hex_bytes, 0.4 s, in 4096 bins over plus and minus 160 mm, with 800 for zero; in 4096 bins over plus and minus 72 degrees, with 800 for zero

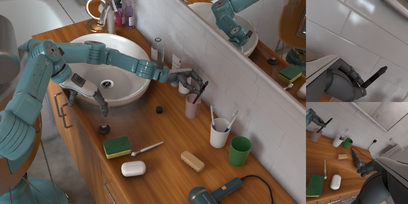R -191 897 860, 0 100 0, 96 0 -26, 96, tips 15 -12 123, 21 106 124, 4 106 125. L 195 1042 1098, 66 33 -67, -71 0 -70, 6, tips 16 -36 125, 21 -56 125, 5 -57 125. Camera 1190, 1 71 70, 100 -2 0

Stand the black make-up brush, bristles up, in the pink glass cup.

80080080080080080000080080080080080080080080080068D804862800800800FFF7EA85D81E8087BE81D7FE7E9807
